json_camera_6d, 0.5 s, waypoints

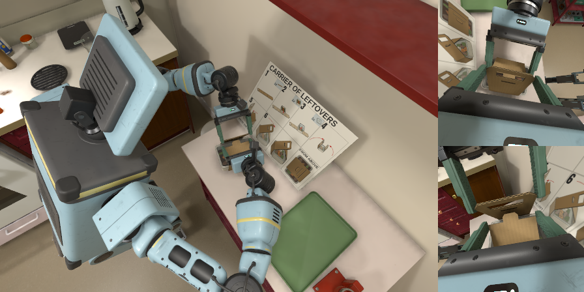R 71 -1 858, -27 -52 81, 95 -29 13, 99. L 63 -40 824, 21 87 44, -95 29 -11, 99. Base. Camera 868, -4 -49 -87
{"right": {"position": [0.071, -0.001, 0.858], "rotation": [-0.165, -0.802, -0.574, 0.948, -0.289, 0.132], "gripper": 0.099}, "left": {"position": [0.063, -0.040, 0.824], "rotation": [0.220, 0.394, -0.892, -0.952, 0.286, -0.109], "gripper": 0.099}, "base": [0.000, 0.000, 0.000]}

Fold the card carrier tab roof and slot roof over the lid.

{"right": {"position": [0.069, -0.005, 0.867], "rotation": [-0.168, -0.799, -0.577, 0.951, -0.286, 0.120], "gripper": 0.097}, "left": {"position": [0.063, -0.043, 0.834], "rotation": [0.234, 0.394, -0.889, -0.947, 0.299, -0.117], "gripper": 0.096}, "base": [0.000, 0.000, 0.000]}
